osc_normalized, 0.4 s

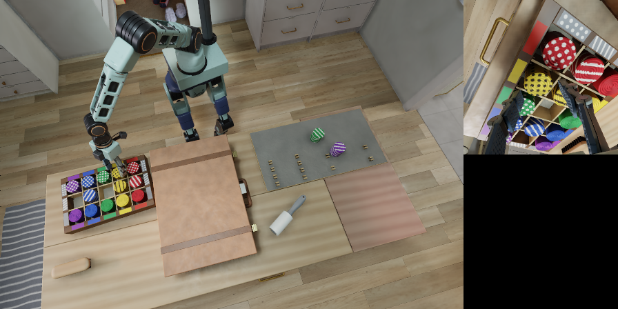R 352 -518 101, 19 -24 -95, 79 61 0, 67. Base. Camera 888 -196 1116, -34 16 -93, 44 90 -1

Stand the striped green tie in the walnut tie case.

[0.134, 0.337, 0.440, 0.008, 0.010, 0.115, -0.13, 0.000, 0.000, 0.000]
